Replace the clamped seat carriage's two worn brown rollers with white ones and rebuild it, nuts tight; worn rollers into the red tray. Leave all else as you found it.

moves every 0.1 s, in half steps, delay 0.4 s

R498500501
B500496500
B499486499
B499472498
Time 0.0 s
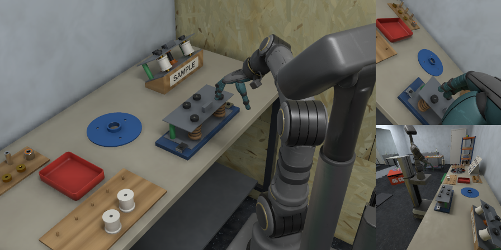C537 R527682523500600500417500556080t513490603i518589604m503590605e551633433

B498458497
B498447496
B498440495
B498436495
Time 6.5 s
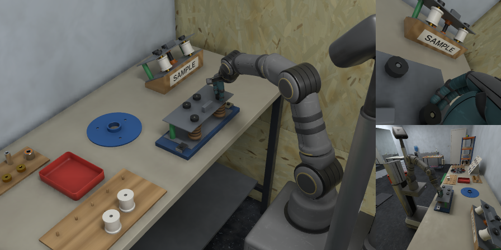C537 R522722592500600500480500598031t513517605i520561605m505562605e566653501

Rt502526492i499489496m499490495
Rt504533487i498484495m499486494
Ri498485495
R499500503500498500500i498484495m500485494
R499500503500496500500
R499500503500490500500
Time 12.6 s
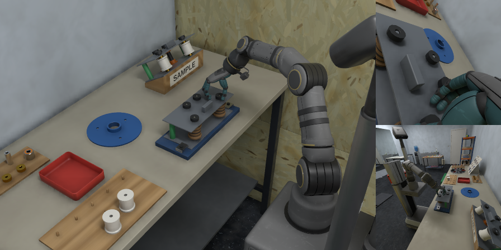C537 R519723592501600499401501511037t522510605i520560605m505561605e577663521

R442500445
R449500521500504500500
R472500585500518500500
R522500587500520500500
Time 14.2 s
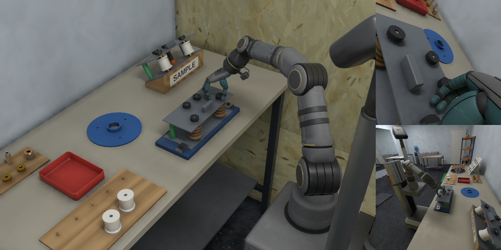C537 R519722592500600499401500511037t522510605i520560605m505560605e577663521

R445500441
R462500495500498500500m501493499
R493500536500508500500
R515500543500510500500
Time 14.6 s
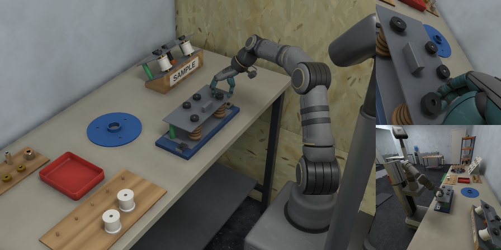C537 R525723593500600500401500511034t512518604i519569606m505561605e580663521

R518500529
hold
Rt499501500
Rt499500500
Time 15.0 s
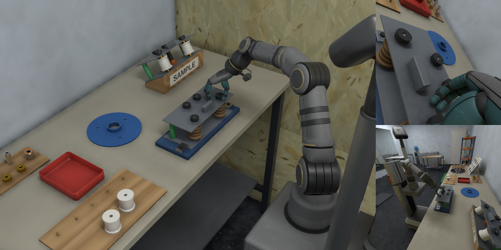C537 R520723589500600500400500508030t514518605i520560605m505561605e578662519

hold
R497500495
R478500476500494500500
R464498466500492500500
R468498510500500500500
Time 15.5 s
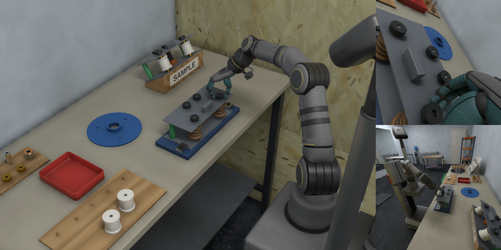C537 R522723592500600500401500510030t513518605i520560605m505560605e578663521

R487498562500514500500t501503500
R527500574500516500500t501507499
R560500548t495511499
R555500474500494500500t496512498
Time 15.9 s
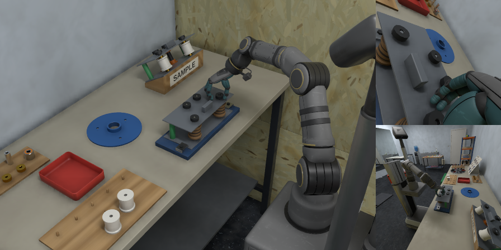C537 R520723589500600500400500508034t512514605i520560605m505560605e578662520

R530498413500482500500t499503500
R477498411500480500500t500499500
R442500445
R447500522500504500500
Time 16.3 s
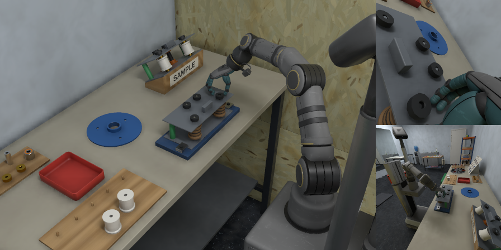C537 R522723597500600500401500514031t514516605i520560605m505560605e577666524

R472500585498518501500
R522500587500520500500
R559500554500512500500t492505500
R553502478500494500500t491510499
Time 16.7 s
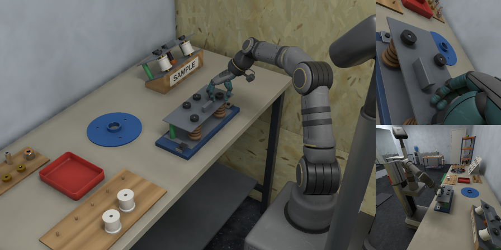C537 R522722587500600501400500507030t513519604i520561605m505563606e579660518

R528498415500482500500t497504500
R477498411500480500500t500501500
R442500445499486498500
R447500522500504500500
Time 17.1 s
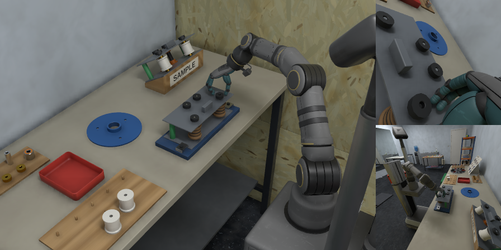C537 R523722597500600500401500514031t513516605i520560605m505560606e577666524

R472500585500518500500
R523502586500520500500
R559502554502512499500
R553502478500494500500t491510499
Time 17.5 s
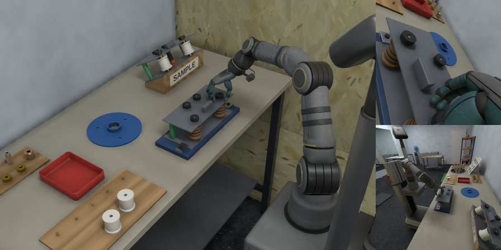C537 R522722587500600500400500506031t512519605i520561605m505563606e579660518

R528498415500480500500t497504499
R477498411500480500500t500501500
R442500445
R447500522500504500500
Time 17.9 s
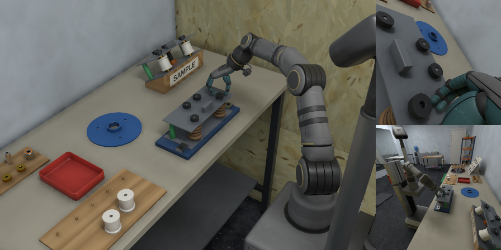C537 R523722597500600500401501514031t514516605i520560605m505560605e577666524

R472500585500518500500
R524500588500520500500
R556502556t494506499
R534502496500500500500t495509499
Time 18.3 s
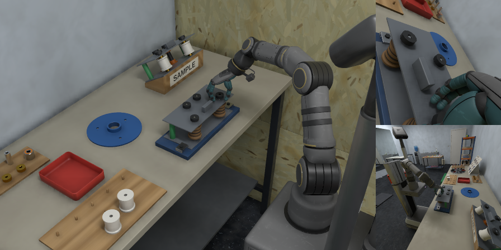C537 R521722586500600500400500506030t513518605i520561605m505561606e579660518

R500498454500492500500t499505499i500498500m500497499e517472471
R480498453t500505500i500496500m500494500e508478477
R486498473t501504500i501500500
R498496494t501501500i500501500m500495500
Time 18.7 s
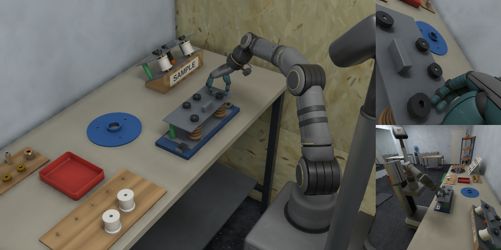C537 R523722597500600500401500514031t513517605i520560605m505560606e577666524

R500494500500492500500t502505499i500498500m500499499
R500492500500468500500t502514496i499492498m500494497
R499490498500442500500t503523492i499488497m500490495
R499486498500434500500t503524492i499489497m500489495
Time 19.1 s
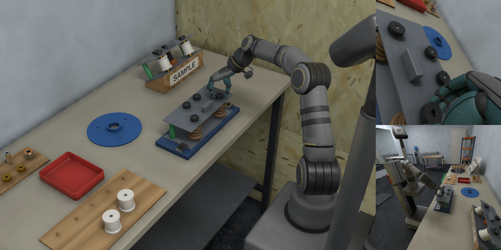C537 R522722592500600500401500511026t512520605i520559605m505557606e579663521

R500482500500442500500i498489497m499489496
R500476500500462500500
R500474500t502516495i498492498m499492497
R500480500
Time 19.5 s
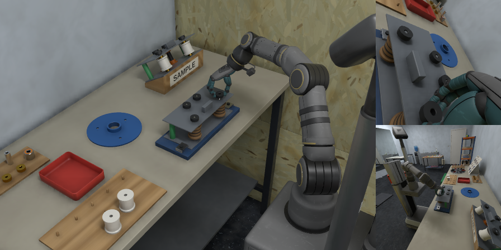C537 R522721592501600500400501494022t512522604i520558605m506556605e579665524

hold
hold
hold
hold
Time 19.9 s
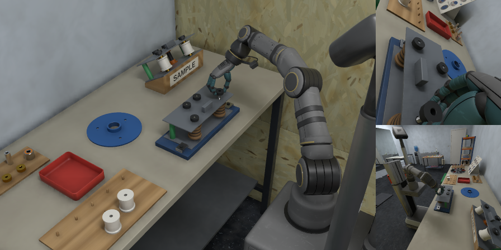C537 R522717592500600500404500473022t512522604i520558605m505556605e577672530

R485482486
R470468467498504501500
R442462438497506499500
R421468414496510501500
R401480396496512501500
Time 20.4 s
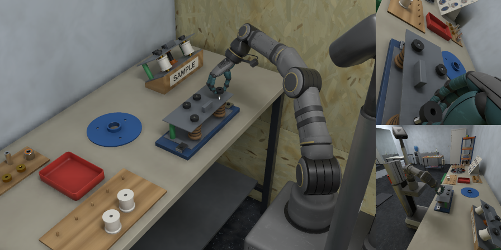C537 R522716592500600500404500472022t512522604i520558605m505556605e576672530

R393494384496514501500
R389506382496516501500
R391514381494518499500
R391524381494520499500t502519495i499491498m500492497
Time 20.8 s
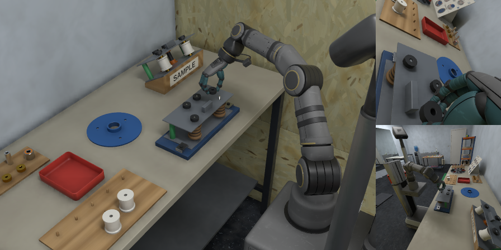C537 R515712585500600499403500475022t512522604i520558605m505556605e575667525

R392530383493520500500t502521493i499489497m500490496
R393540384494518502500t502519494i499490498m500491497
R394548386494518502500t501517495i499491498m500492497
R399560390496518501500
